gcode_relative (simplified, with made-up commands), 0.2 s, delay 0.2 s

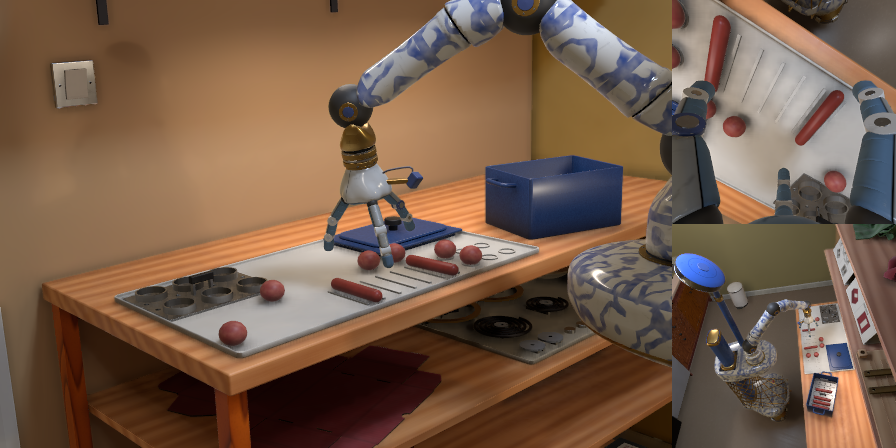R 523 238 88, 0 -18 -98, 2 98 -18, 142, tips 0 -88 144, 76 43 144, -76 44 144. Base. Camera -552 1283 505, 72 -64 -25, -67 -74 -4

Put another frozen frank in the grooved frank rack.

G91 G1 X0.0 Y0.7 Z-0.4 A0.1 B0.0 C0.1 S141.5
